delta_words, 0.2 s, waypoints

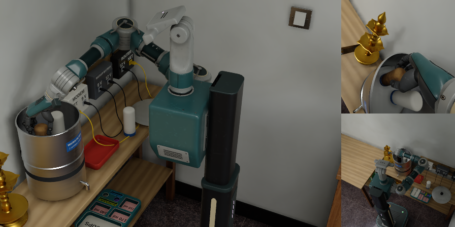R -436 1052 1422, 1 100 0, -100 1 -5, 38, tips 18 21 124, 22 71 125, 4 76 125, -13 70 121, -28 71 109. Base. Camera 1331, 1 56 83, 100 -1 0

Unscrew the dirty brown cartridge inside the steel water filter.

R left 1 up 4 away 7 ccw 23 tipleft 1 close 15t500524493i499488497m500491498r500496499l500500500 B500500500
